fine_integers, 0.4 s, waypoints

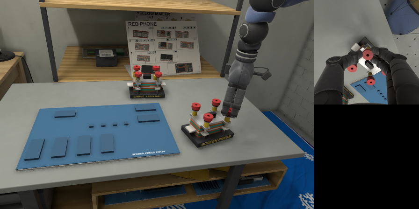R 528 -322 123, 1 0 -100, -52 86 0, 18, tips 0 -21 176, 15 20 178, -15 20 178. Base. Camera 170 296 522, 66 -54 -52, -60 -80 7
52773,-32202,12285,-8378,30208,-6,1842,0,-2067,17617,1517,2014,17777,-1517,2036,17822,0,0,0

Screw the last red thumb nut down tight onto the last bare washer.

52576,-32325,12345,3897,31119,-7,420,0,-642,17049,1517,900,17380,-1517,813,17413,37,23,4
